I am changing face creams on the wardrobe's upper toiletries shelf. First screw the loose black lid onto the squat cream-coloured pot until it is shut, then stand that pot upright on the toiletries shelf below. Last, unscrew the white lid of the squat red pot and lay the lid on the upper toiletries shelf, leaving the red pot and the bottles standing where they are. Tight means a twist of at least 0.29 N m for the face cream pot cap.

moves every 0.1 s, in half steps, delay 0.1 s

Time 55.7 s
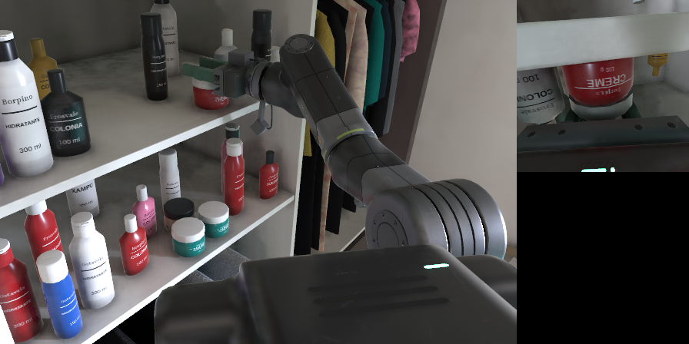C529 R468559456412499548452500412042e542564337

R498532510502494502500
R498532510500492502500
R497532509500490502500
R499532508502488502500
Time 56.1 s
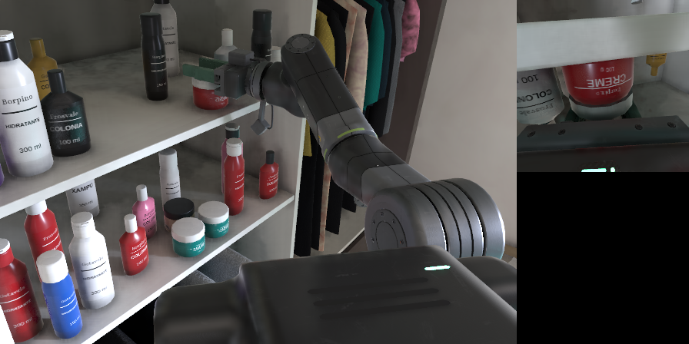C529 R468559455411499546454500411042e542565338

R499532508502486502500
R499532508502486502500
R499532508502486502500
R499532508500484502500
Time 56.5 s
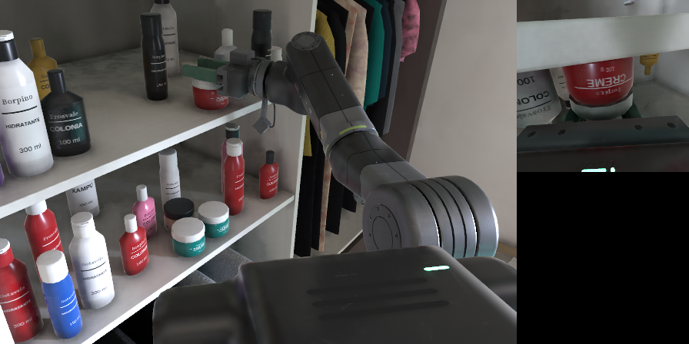C529 R467559455408499540460500408042e542565340

R500532510500486502500
R500532510502488502500
R500532512502490502500
R500532512
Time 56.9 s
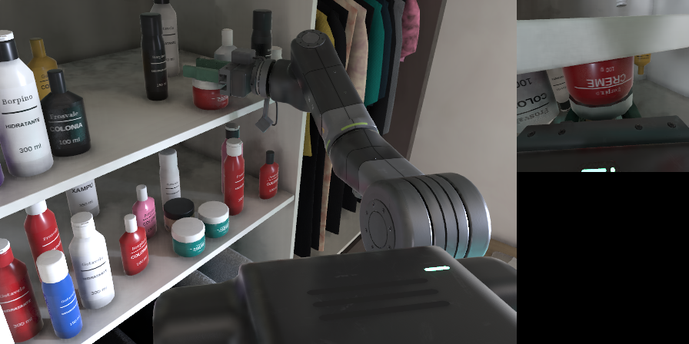C529 R467559454406499533467500406042e542566343

hold
hold
R501524510
R503514506500498502500
R502506502500500500500
